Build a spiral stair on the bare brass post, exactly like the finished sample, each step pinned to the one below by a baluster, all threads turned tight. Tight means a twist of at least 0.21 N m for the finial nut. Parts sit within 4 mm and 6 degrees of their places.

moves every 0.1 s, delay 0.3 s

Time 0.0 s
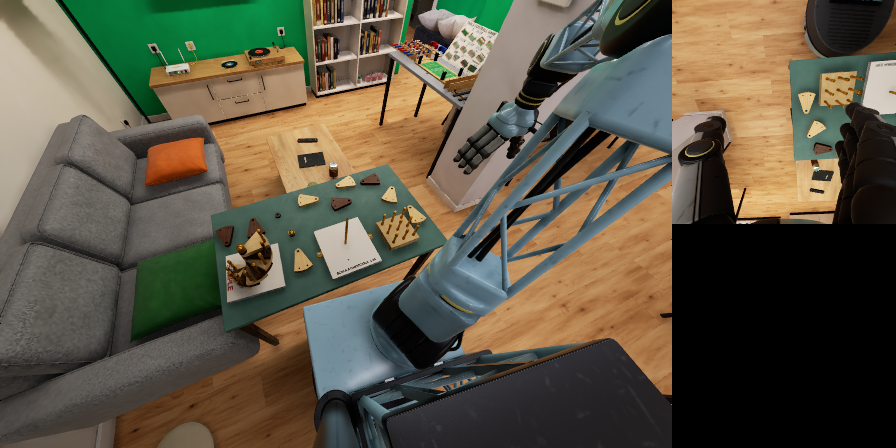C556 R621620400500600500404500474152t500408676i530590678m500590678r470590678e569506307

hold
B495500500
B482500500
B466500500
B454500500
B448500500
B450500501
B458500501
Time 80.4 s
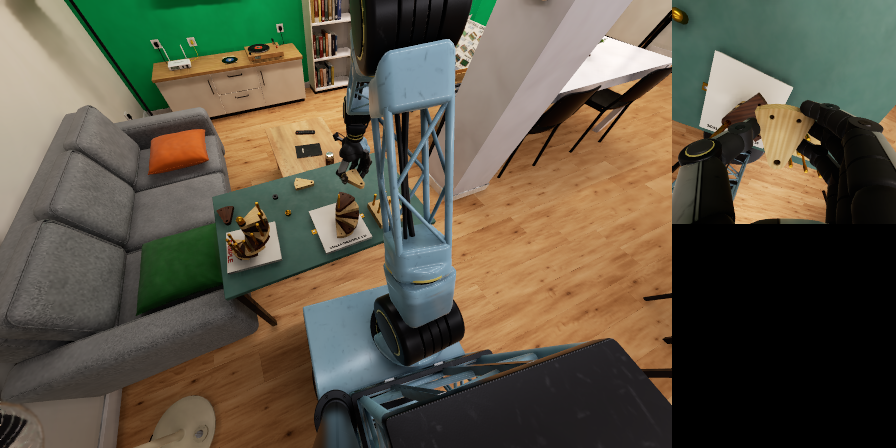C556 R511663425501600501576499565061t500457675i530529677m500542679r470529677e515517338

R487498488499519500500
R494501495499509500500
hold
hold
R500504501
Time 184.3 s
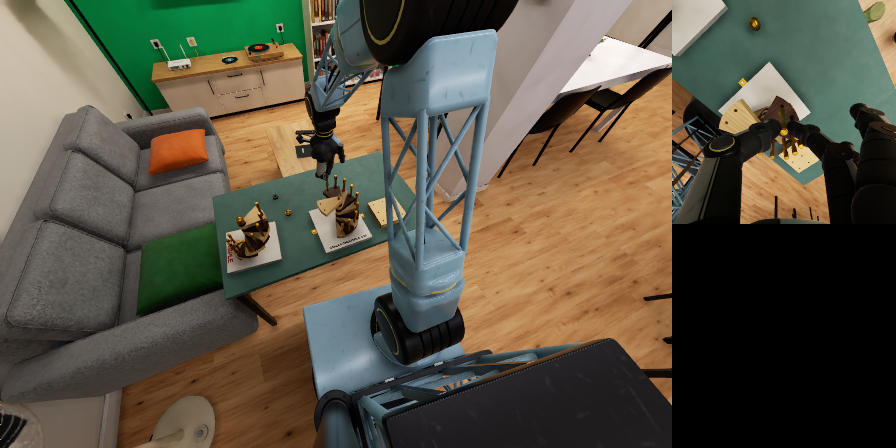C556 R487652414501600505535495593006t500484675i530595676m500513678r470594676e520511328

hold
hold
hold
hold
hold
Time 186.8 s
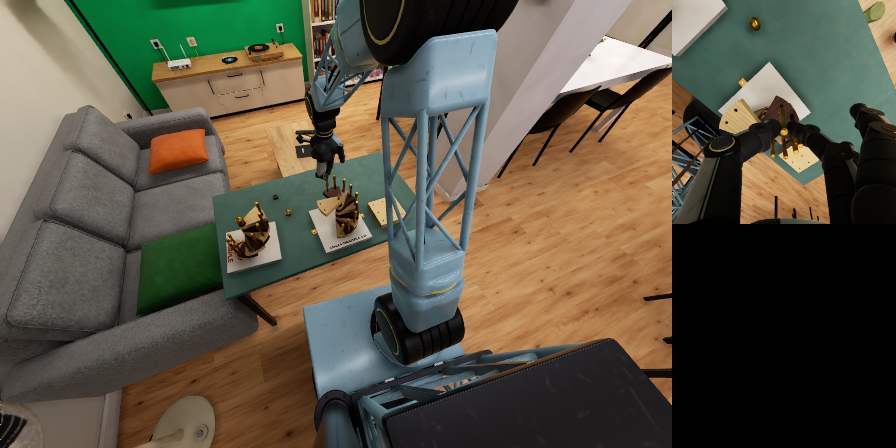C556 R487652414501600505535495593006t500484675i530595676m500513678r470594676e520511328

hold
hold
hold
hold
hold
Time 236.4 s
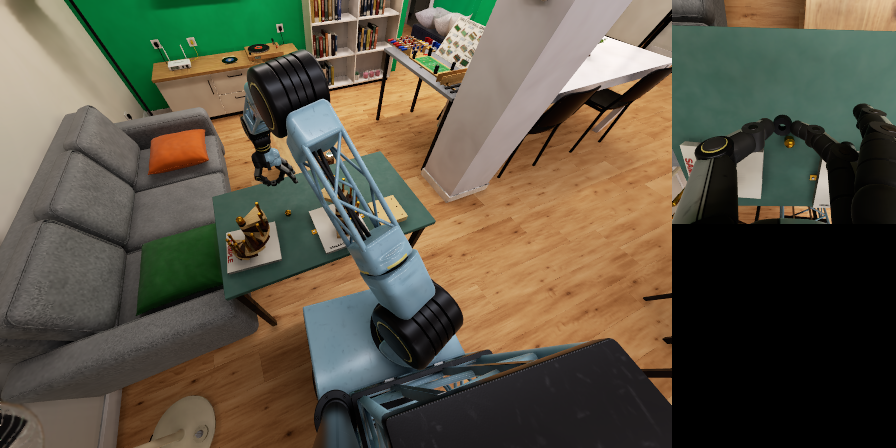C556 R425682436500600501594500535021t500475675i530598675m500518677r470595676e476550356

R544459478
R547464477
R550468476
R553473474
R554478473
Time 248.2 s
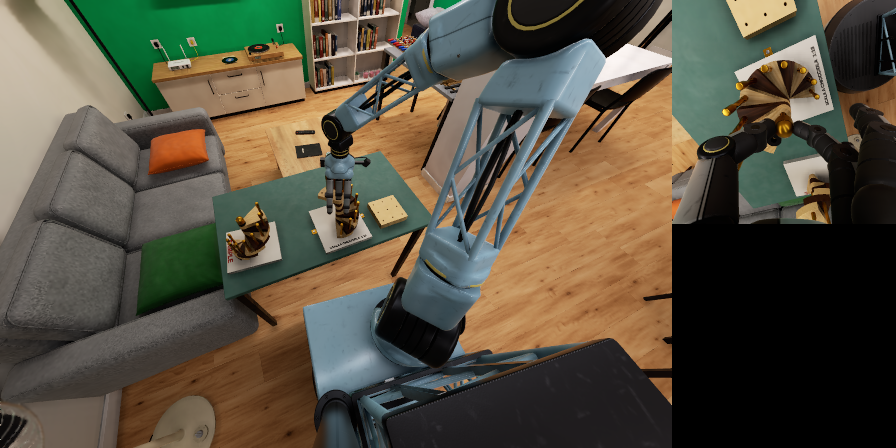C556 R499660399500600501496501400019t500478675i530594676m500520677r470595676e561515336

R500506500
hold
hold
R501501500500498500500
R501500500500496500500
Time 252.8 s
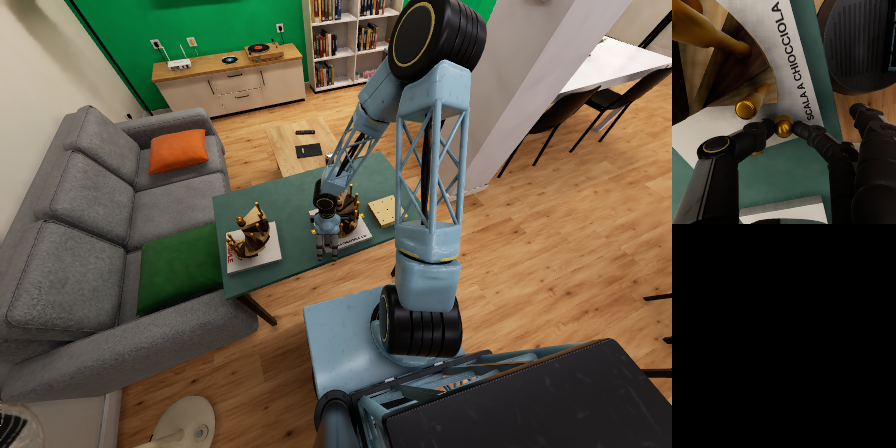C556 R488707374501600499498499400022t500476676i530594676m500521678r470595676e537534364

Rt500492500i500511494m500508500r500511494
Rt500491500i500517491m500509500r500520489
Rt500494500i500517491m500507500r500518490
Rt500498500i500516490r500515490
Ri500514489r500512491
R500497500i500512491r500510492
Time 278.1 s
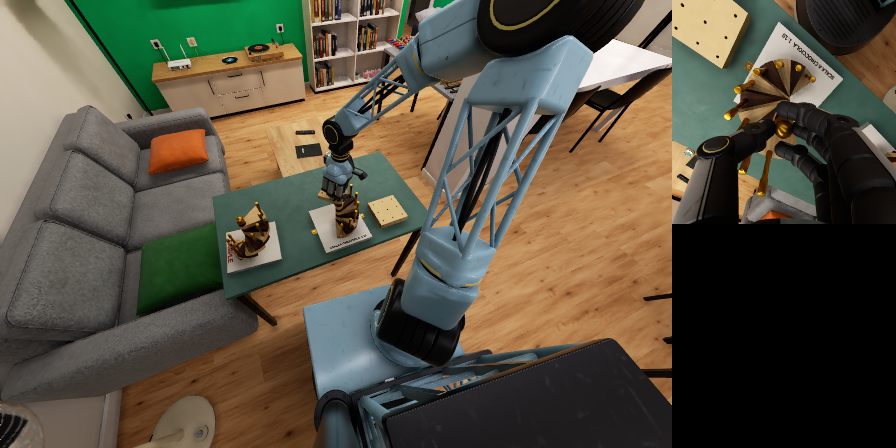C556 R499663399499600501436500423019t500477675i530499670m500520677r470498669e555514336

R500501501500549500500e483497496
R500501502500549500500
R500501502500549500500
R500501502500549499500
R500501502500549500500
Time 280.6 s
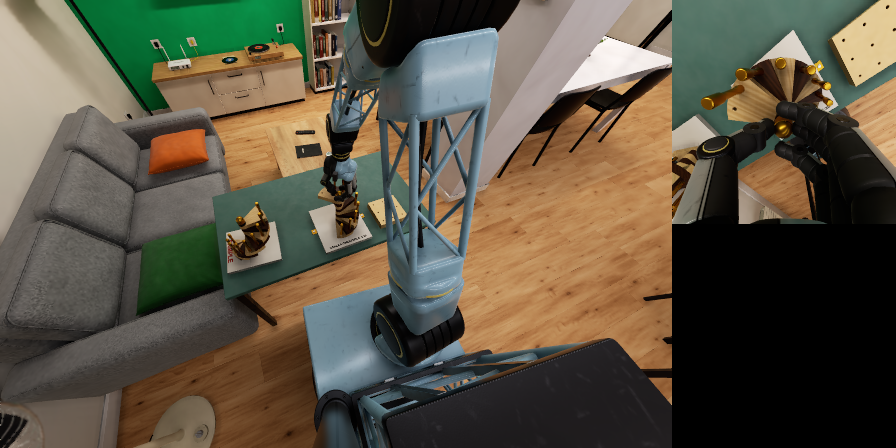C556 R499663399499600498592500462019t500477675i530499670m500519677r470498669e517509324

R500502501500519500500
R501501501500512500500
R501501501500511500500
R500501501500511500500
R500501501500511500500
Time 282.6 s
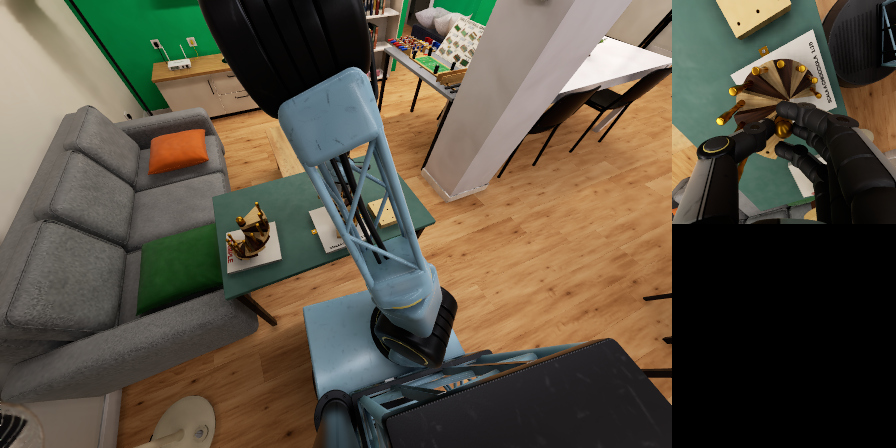C556 R499664399498600499487499401019t500477675i530499670m500519677r470498669e486517315

R500501500501513500500e451534493
hold
R500501501500502500500
R501501501
hold
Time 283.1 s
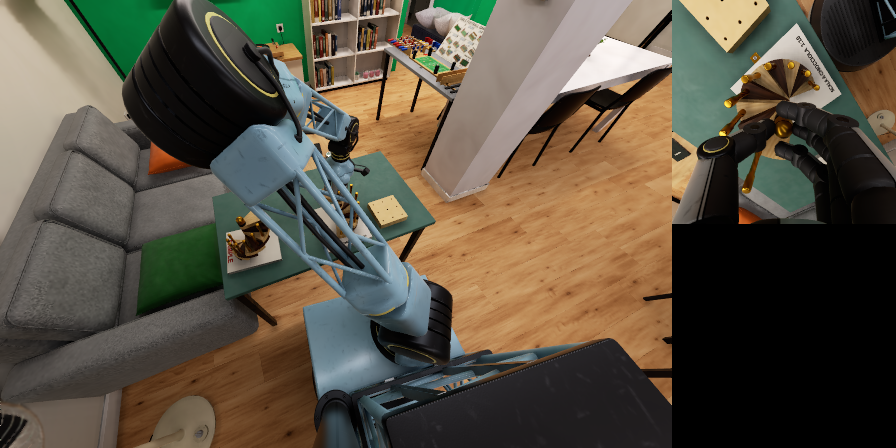C556 R499664399498600500464499407019t500477675i530499670m500519677r470498669e463530311

Rt500496499i500499499m500494497
Rt500487500m500507500
Rt500486499m500506498
Rt500485499m500507498
Rt500498500m500508500
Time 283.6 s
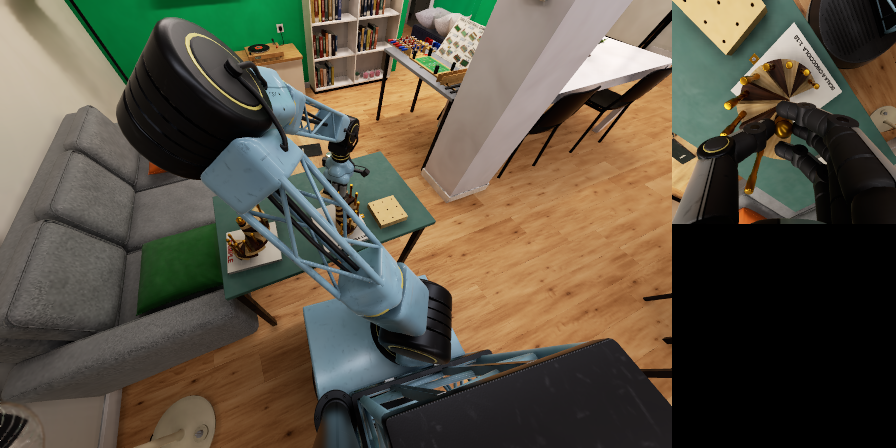C556 R499664399498600500462499408020t500477675i530499670m500520677r470498669e461532311

Rt500504501m500504502
hold
hold
Rm500499501
hold
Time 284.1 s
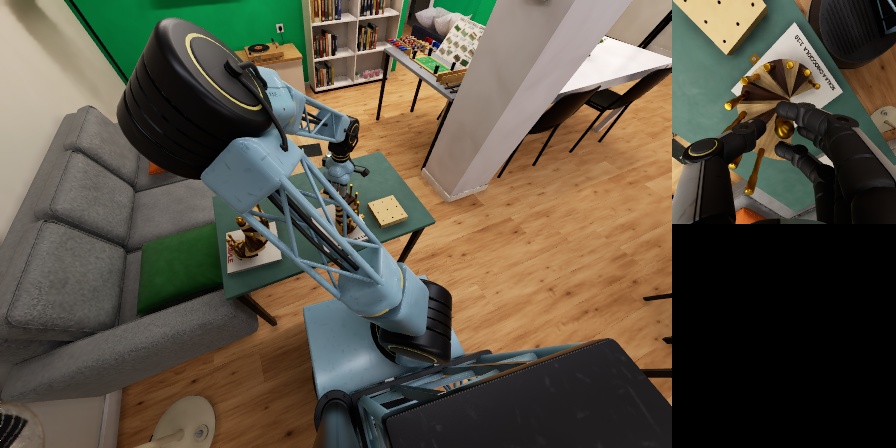C556 R499664399498600500462499408041t500465675i530498669m500529676r470498669e461532311

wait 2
R500499500500498500500e496503498
R500497500500490500500e491507497
R500494500500479499500e496503496
R501492500500465499500e511489497
R501491499500454499500
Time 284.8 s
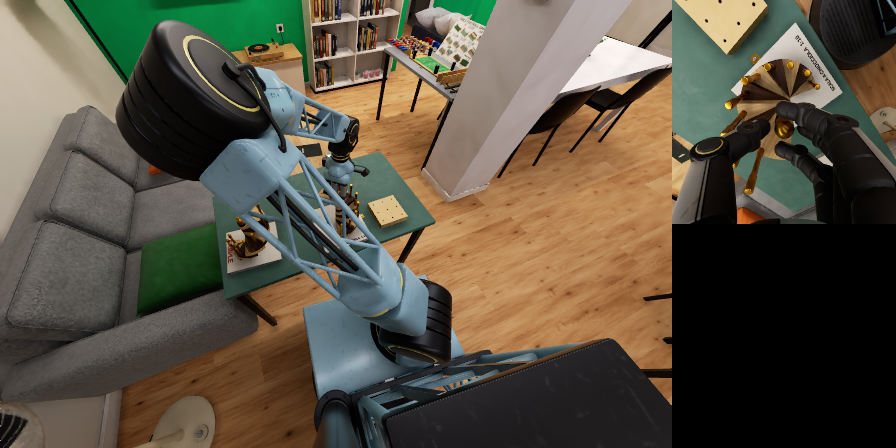C556 R499664399498600500464499407037t500469675i530498669m500529678r470498669e460532311

R501493500500449499500
R500497500500449499500
R500499500500449500500
R501499500500449500500
R501499500500449500500
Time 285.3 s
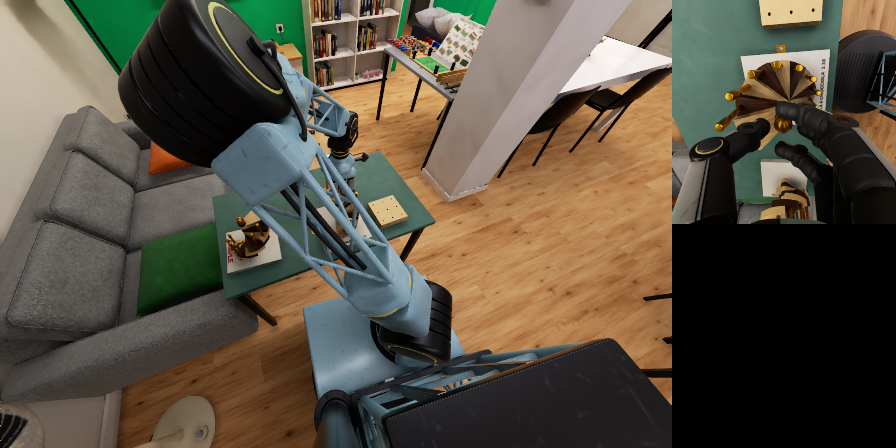C556 R499660399500600500535500406037t500469675i530498669m500529678r470498669e467526310

R500500501500450500500
R500500500500450500500e526489505
R501500501500449500500
R501500500500449500500
R501499501500450501500
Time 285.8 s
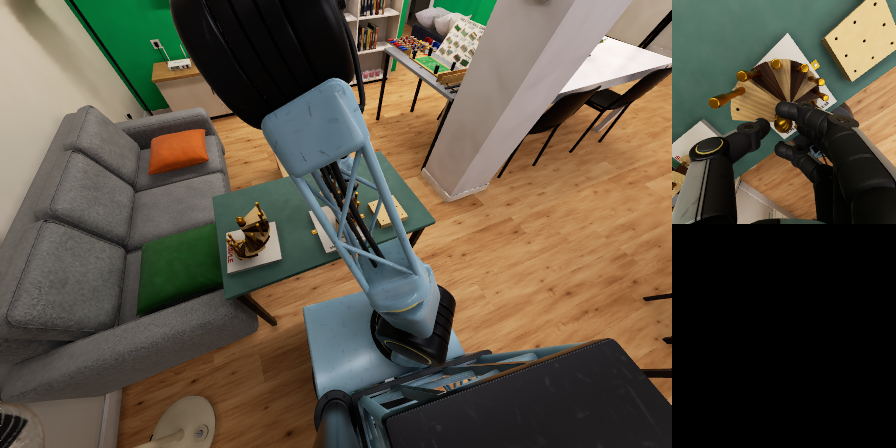C556 R499660399500600499596500472037t500469675i530498669m500529678r470498669e484517312

R500499500500451501500
R500499500500452500500
R500500501500452500500e515496504
R500500501500452500500
R500500501500451500500
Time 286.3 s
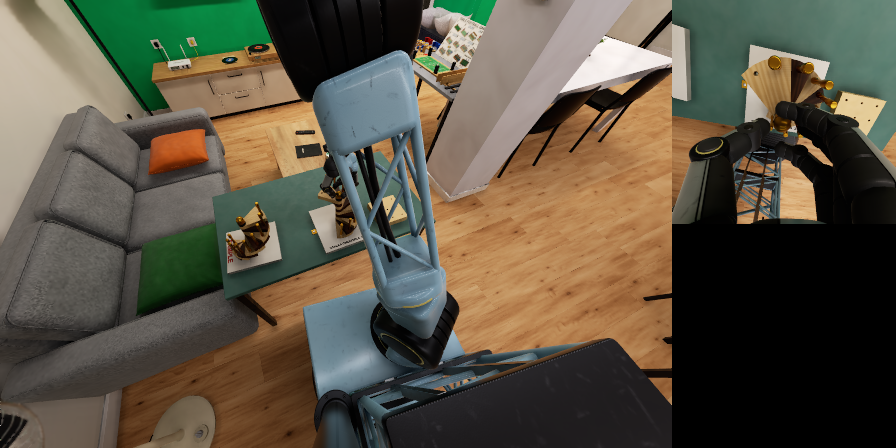C556 R499660399499600499581501558037t500469675i530498669m500529678r470498669e497512315

R500500500500451500500
R500500500500452500500
R499500500500452500500
R499500500499451500500
R499500500499451500500
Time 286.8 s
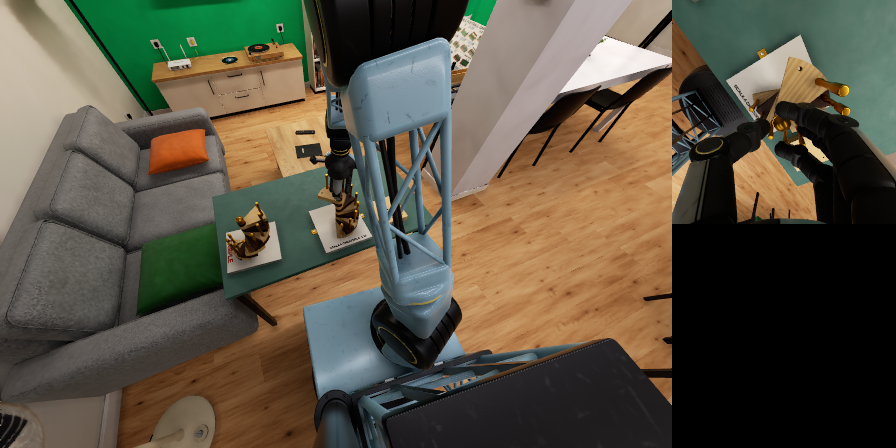C556 R499660399500600500506500600037t500469675i530498669m500529678r470498669e505510318

R500500500500452501500e510498503
R500499500500452501500
R499499500500453500500
R499500500500453500500
R499500499500454500500
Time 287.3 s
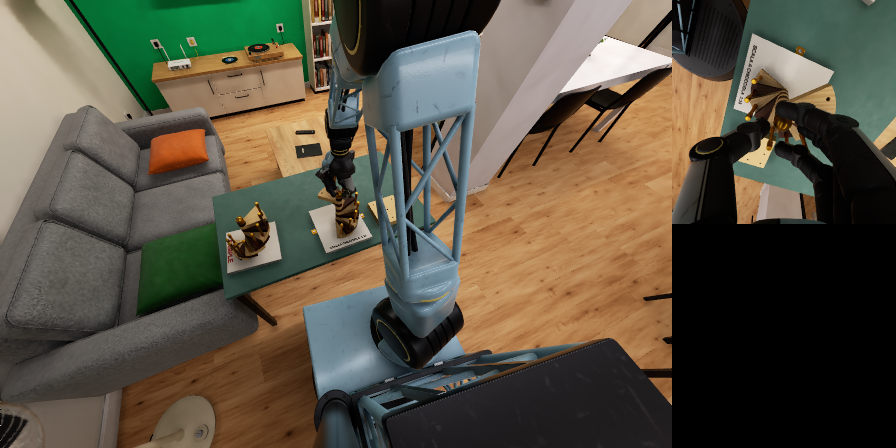C556 R499660399500600499427500569037t500469675i530498669m500529678r470498669e512509320

R500500499500454500500
R500500499500453500500
R500500500500453500500
R500500499500453500500
R500500499500454500500
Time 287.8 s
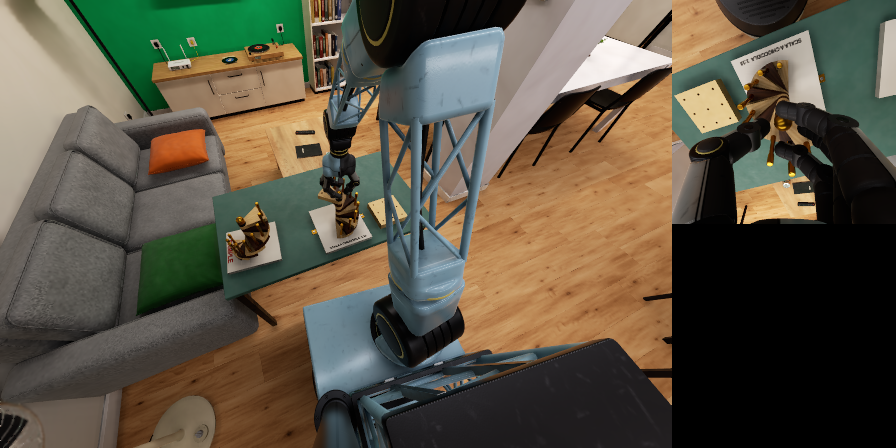C556 R499660399500600499400500491037t500469675i530498669m500529678r470498669e518508321

R500500499500454500500e507500502
R501502500500453500500
R500505499500452500500
R501508500500458500500
R501508500500468500500
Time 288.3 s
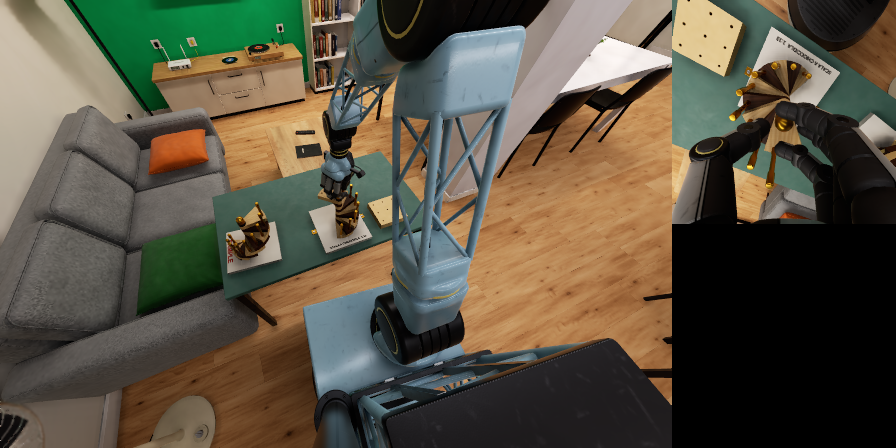C556 R499660399501600500441500419037t500469675i530498669m500529678r470498669e523508323

R500506500500480500500
hold
hold
R500500500500500500500
R500500500
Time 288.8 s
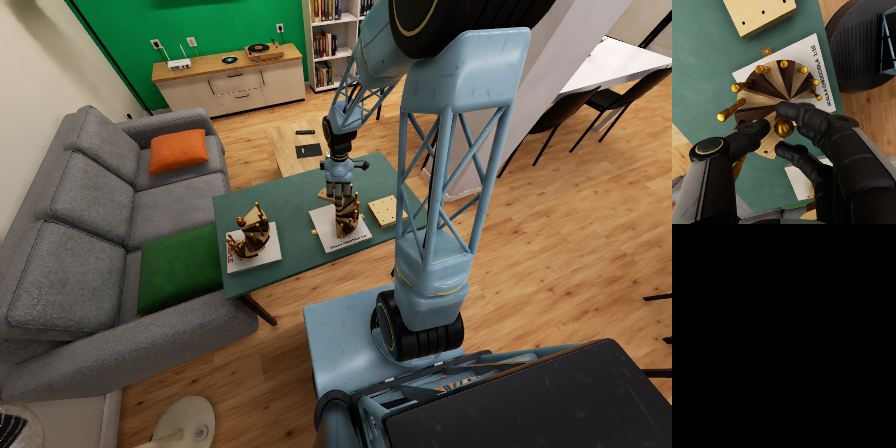C556 R499663399501600500496500400037t500469675i530498669m500529678r470498669e527509326

hold
Rt500512501m500491500
Rm500485496
Rt500511500
Rt500509499m500486495
Rt500513497m500486495
Rt500517496
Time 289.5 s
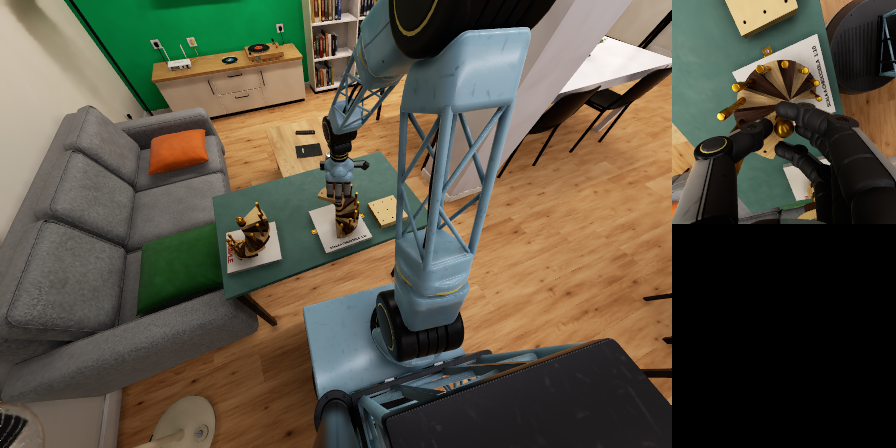C556 R499663399501600500496500400025t500475676i530498669m500523678r470498669e527509326

Rt500521494
Rt500522492
Rt500524490
Rt500524489
hold
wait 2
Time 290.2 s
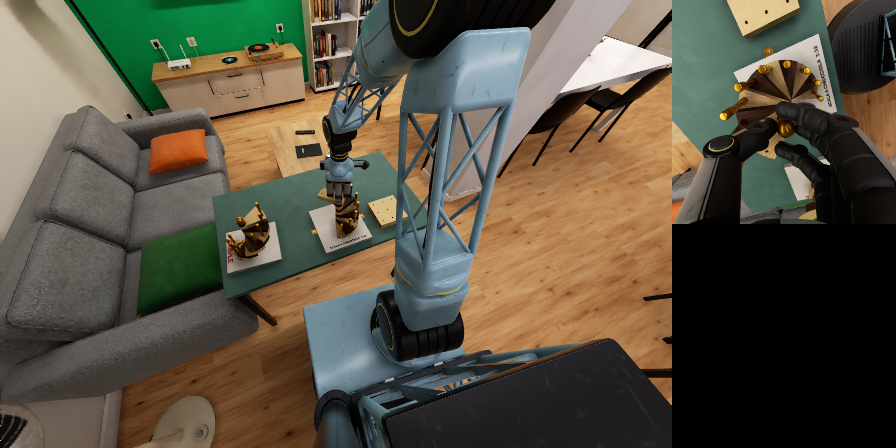C556 R499663399501600500496500400022t500480677i530498669m500525678r470498669e527509326

R500500496500510500500
R500500497500522500500
R500500497500535500500
R499500497499543500500
R499500497499547500500
R499500497500549500500
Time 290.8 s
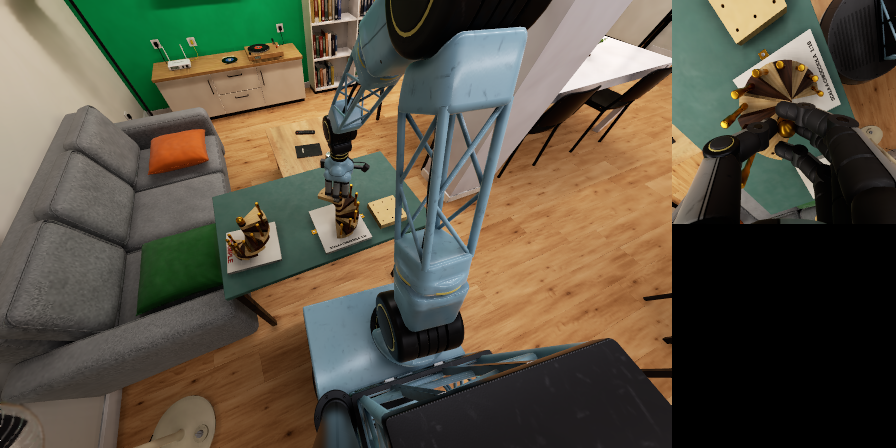C556 R499663400501600500476500403022t500480677i530498669m500525678r470498669e526509326

R499500497500549500500
R498500497500550500500
R498500497500550500500
R497499498500549500500
R497499499500549500500
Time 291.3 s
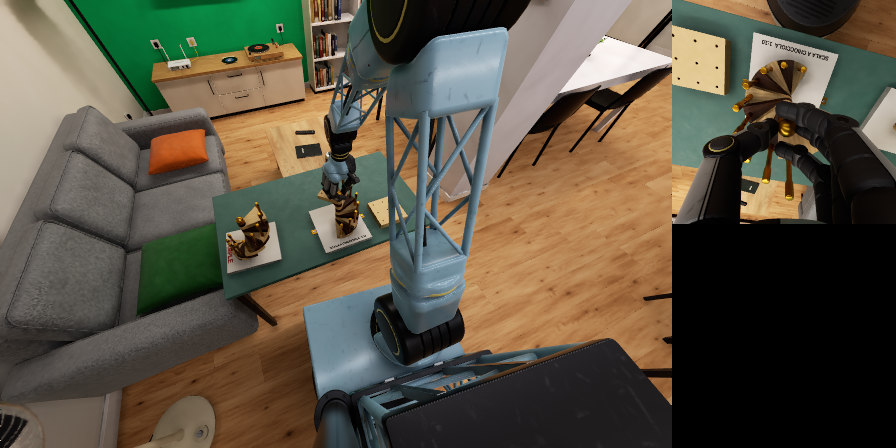C556 R499664400500600500411500454021t500481676i530498669m500525678r470498669e521509325

R497500499500549500500
R497500500500550500500
R497500500500550500500
R496500501500549500500e484502495
R497499502501549500500e483503495
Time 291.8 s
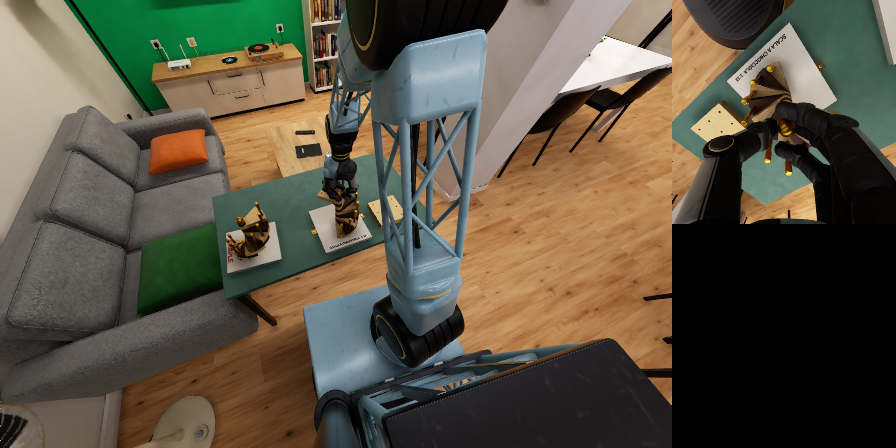C556 R500664399500600499408501540021t500481676i530498669m500525678r470498669e515510323

R497499502501550500500
R497500503501550500500
R498500504500549500500
R498499504500549500500
R499499504501550500500e481504495
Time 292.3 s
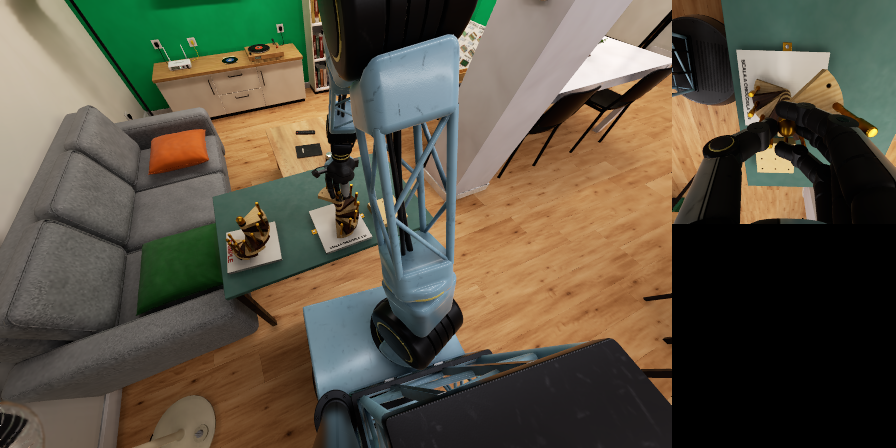C556 R500664398500600499473501596021t500481676i530498669m500525678r470498669e508510321

R500500504501550500500e480505495
R500500504501550500500e480506495
R501499504501550500500e480506495
R502500504501551500500
R503500504500552499500
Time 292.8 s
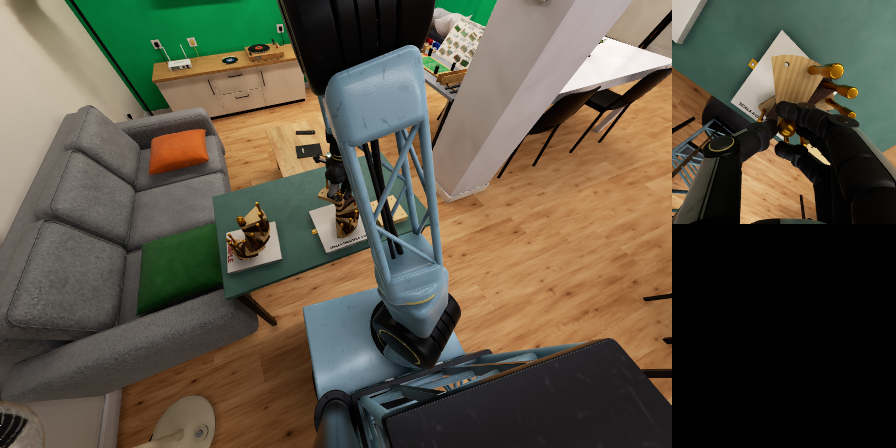C556 R499664398499600499557502582020t500481676i530498669m500525678r470498669e500512319

R503499503500552499500
R504500503500552499500
R504500502501552500500
R504500502500552500500e470514494
R505500501500552500500
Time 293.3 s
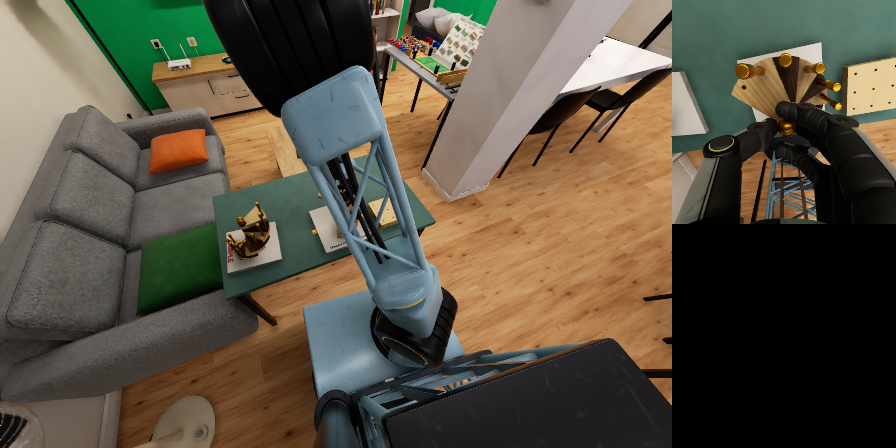C556 R499664398499600499600501506020t500481676i530498669m500525678r470498669e489515315

R504500500500552499500
R505500499500552499500
R505500499500552499500
R504500498500552500500
R503500498500551500500
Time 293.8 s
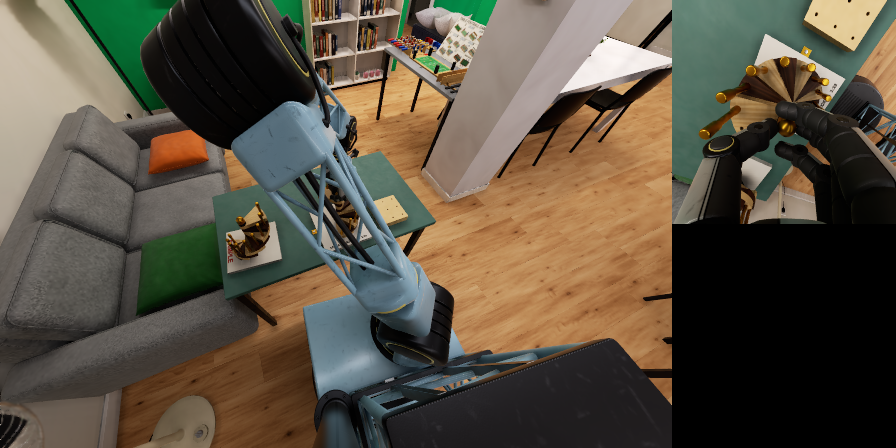C556 R498664399499600500565500424020t500481676i530498669m500524678r470498669e474523312

R503500497499550500500e467526497
R502500497499541500500
R502500497499529500500e475523497
R501499496500516500500
R500500496
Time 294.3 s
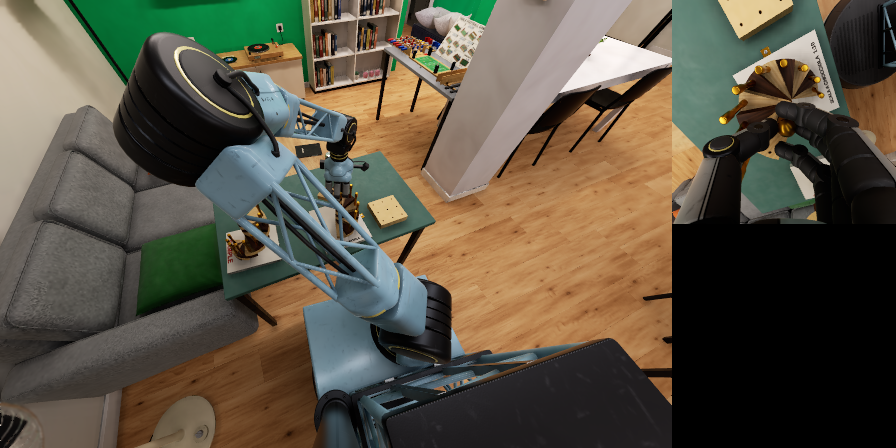C556 R499664399500600500480500402020t500481676i530498669m500525678r470498669e458534310

hold
hold
Rt500490500m500505500
Rt500489498m500509500
Rt500491497
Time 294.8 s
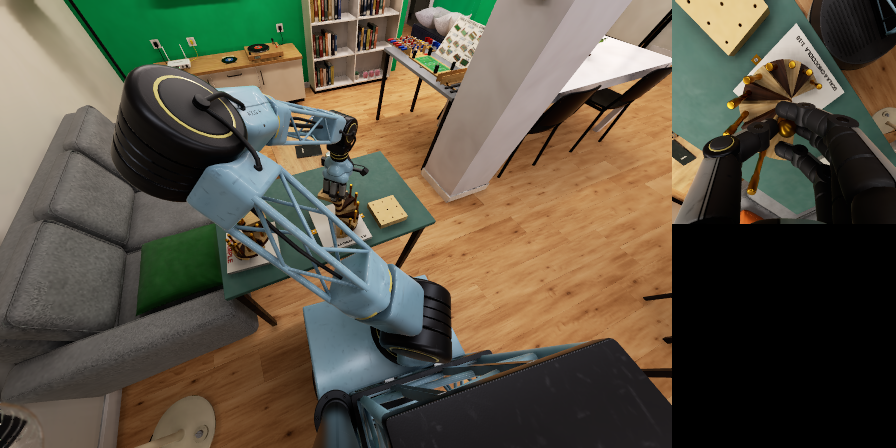C556 R499664400500600500462500408020t500481676i530498669m500525678r470498669e451540309

Rt500492496m500506500
Rt500491499m500499500
Rt500495501m500497500
Rt500499502m500496500
Rt500502502
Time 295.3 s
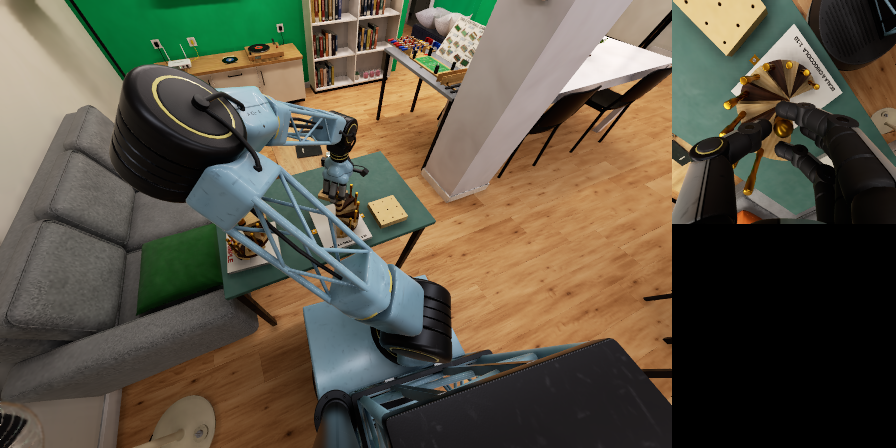C556 R499664399500600500462500408039t500471673i530498669m500533678r470498669e451540309

hold
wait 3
R500497500500490500500
R501494500500478500500
R501491500500465500500e520480498
R501491499500456500500e525476498
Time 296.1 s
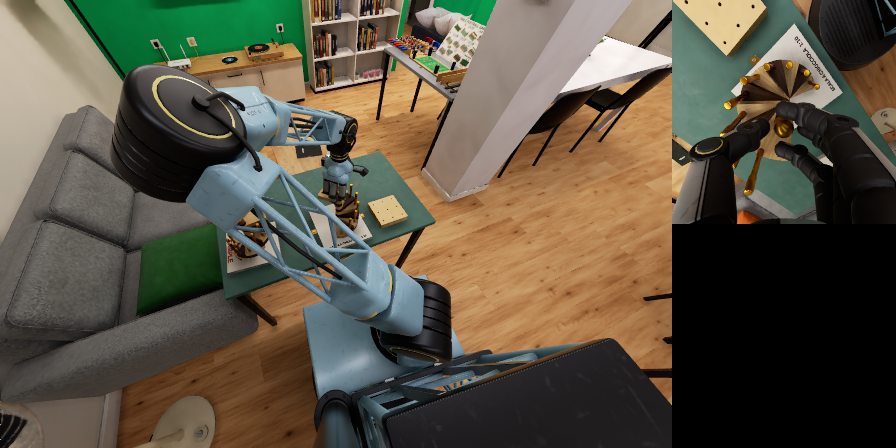C556 R499664399500600500463500407037t500469676i530498669m500529678r470498669e451540309

R501494499500451500500
R502497499500450500500
R501499500500449500500
R500499500500449500500
R500499500500449500500
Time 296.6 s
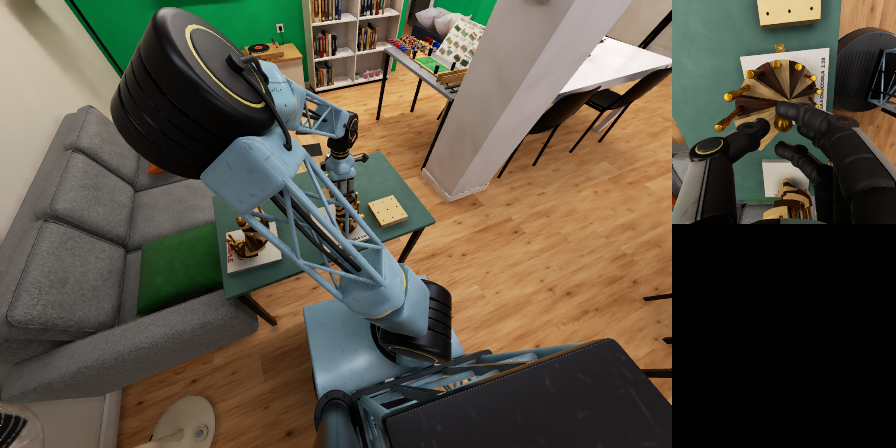C556 R499661399500600500533500406037t500469676i530498669m500529678r470498669e462530309

R501500500500449500500
R501500500500450500500
R501500501500450500500e526488505
R500499501500449500500
R500499501500449500500
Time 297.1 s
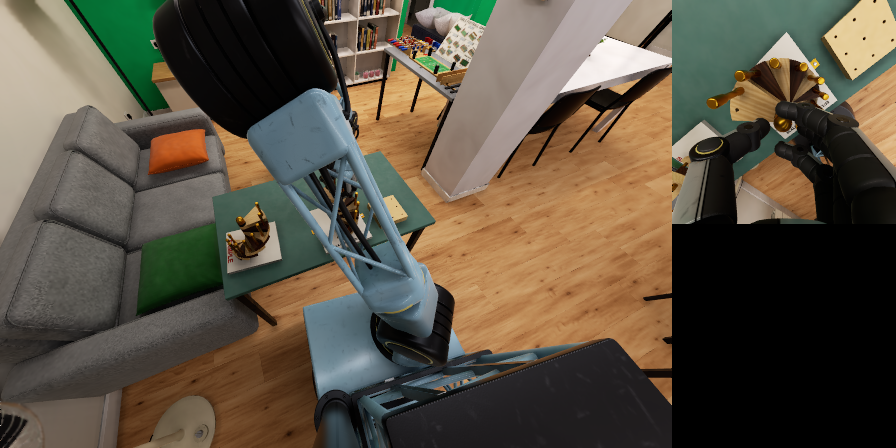C556 R499661399500600499595500470037t500469676i530498669m500529678r470498669e479519312

R501500500500450501500
R501500500500450501500e521493505
R500500501500450500500
R499499501500451500500
R500499501500452500500
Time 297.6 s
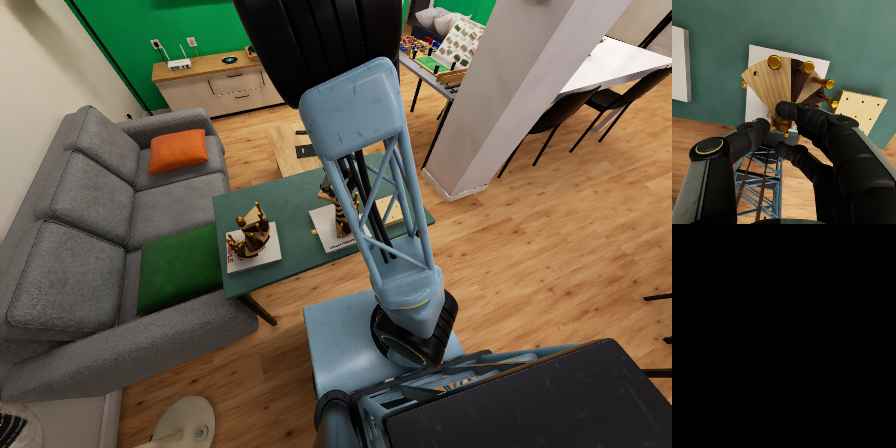C556 R500660399499600499582501557037t500469676i530498669m500529678r470498669e493513315

R500500500500452501500
R499500500500451500500
R499500500500451500500
R500499500500452500500
R500500500500452500500e511498504
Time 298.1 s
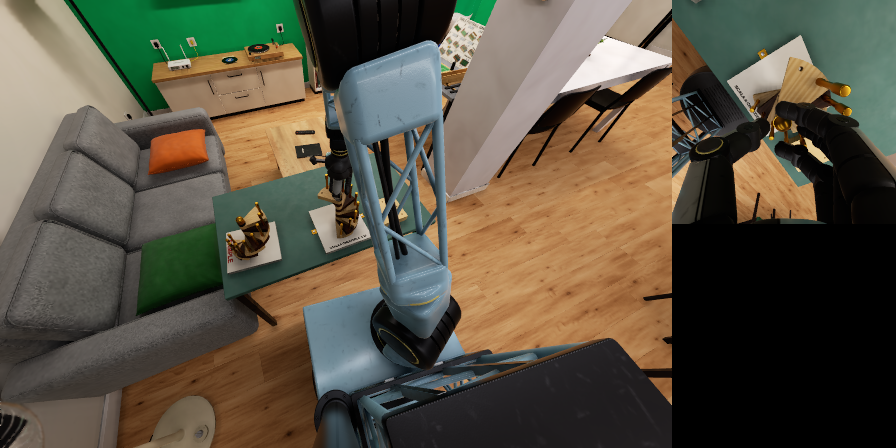C556 R499660399499600499507501600037t500469676i530498669m500529678r470498669e503511317

R499500500500451500500
R499500500500451500500
R500500500500452500500
R500500499499452500500
R499500499499452500500
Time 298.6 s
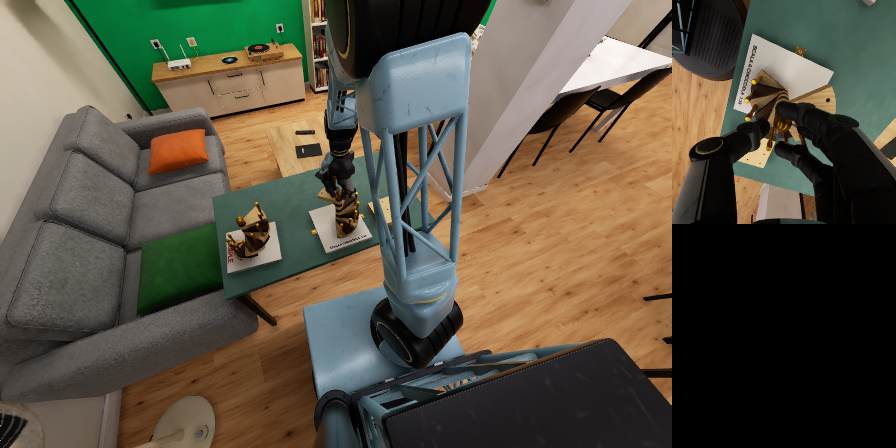C556 R499660399500600499427501568037t500469676i530498669m500529678r470498669e510509319

R500500500500453500500e509499502
R500500500500454501500
R500500499500454500500
R500500499500453500500
R500500499500453500500
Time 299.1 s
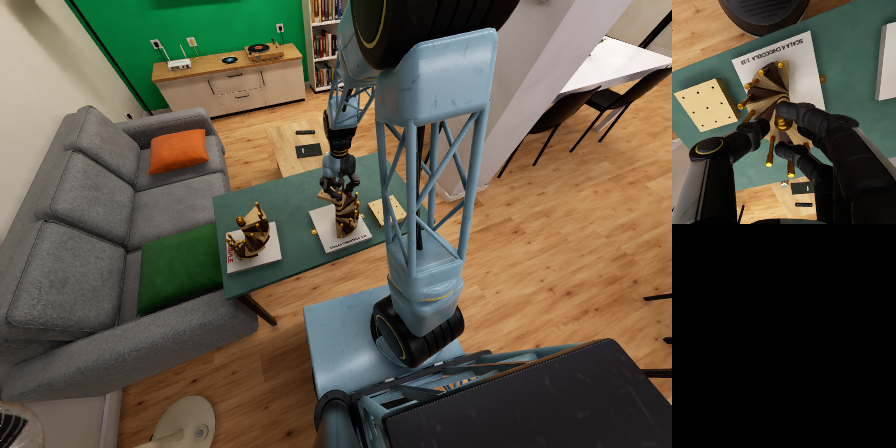C556 R499660399500600499401500489037t500469676i530498669m500529678r470498669e516509321

R500500499500454500500
R501502499500454500500
R501505499500454500500e507501505
R500507500500459500500e505502507
R500508500500469500500e504503507
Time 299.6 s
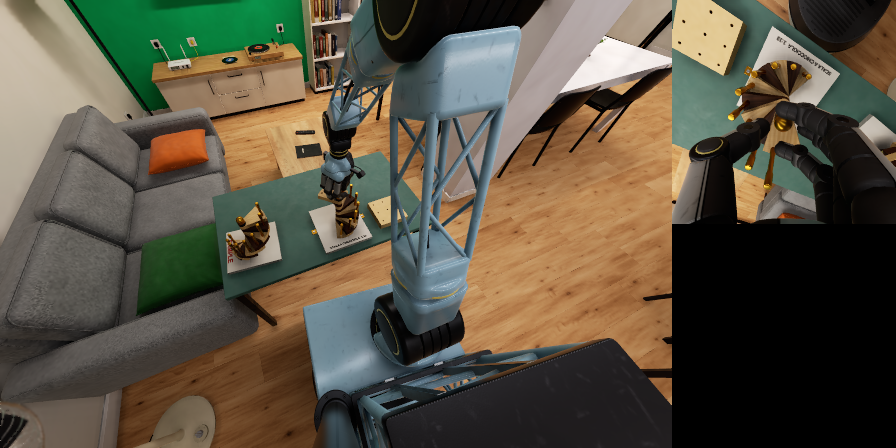C556 R499660399501600500442500418037t500469676i530498669m500529678r470498669e522508323

R500506500500481500500
R501503500500491500500
R500500500
hold
hold
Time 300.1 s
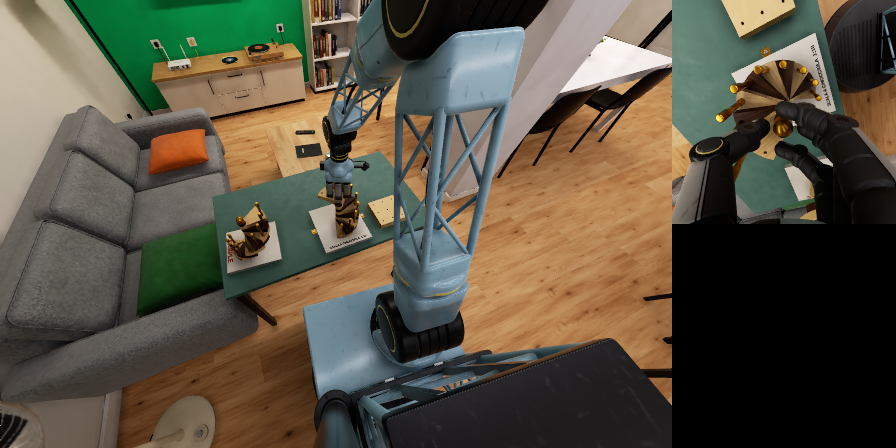C556 R499664399501600500495500400037t500469676i530498669m500529678r470498669e525509326

Rt500512500m500490499
Rm500486495
Rt500511500m500486495
Rt500511500m500486495
Rt500516498m500486495
Rt500517497
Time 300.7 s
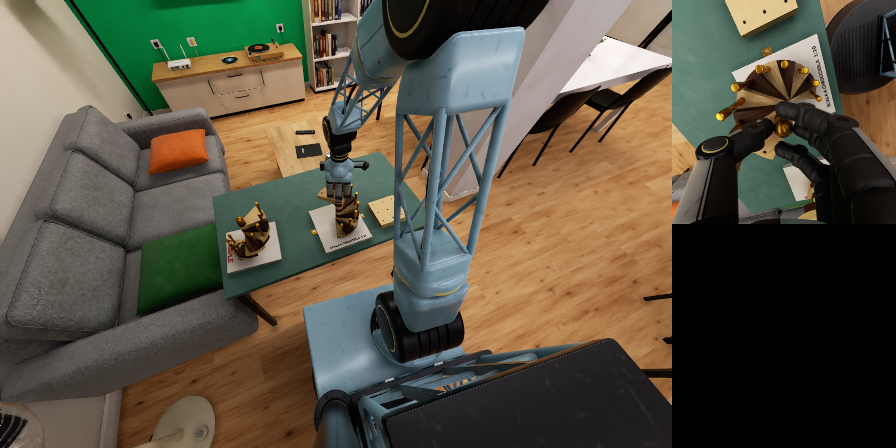C556 R499664399501600500496500400024t500475676i530498669m500522676r470498669e525509326

Rt500520494
Rt500523491
Rt500524489
hold
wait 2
R500500497499511500500
